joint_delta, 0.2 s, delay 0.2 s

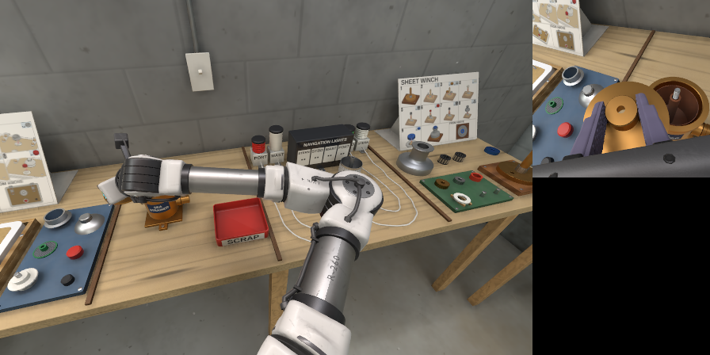R joints 51 92 -81 125 -126 57 55, 781 175 190, 71 44 -55, 52 -85 0, 35. Torso joints 632. Base. Head -18 39. Camera 252 -26 575, 74 -23 -63, -30 -95 0

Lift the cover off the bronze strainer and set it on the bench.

R522472452546527403397465 T498 B500500500
